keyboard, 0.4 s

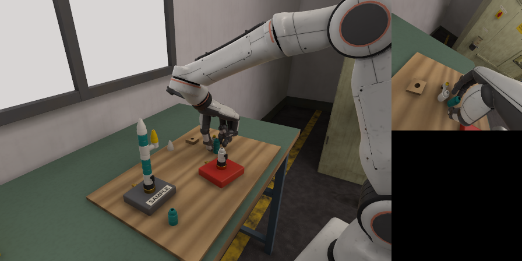R 65 419 758, 2 100 -1, 78 -1 63, 36, tips 21 38 177, 34 95 178, 9 95 178, -14 57 94, -30 55 85. Camera 1290, -1 43 90, 100 2 0

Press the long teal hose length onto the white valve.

> a1 f6 s1 x25 thumb 1 12 -3 index -1 -9 -2 middle 0 -9 -3 ring 0 0 -1 little 0 1 -2
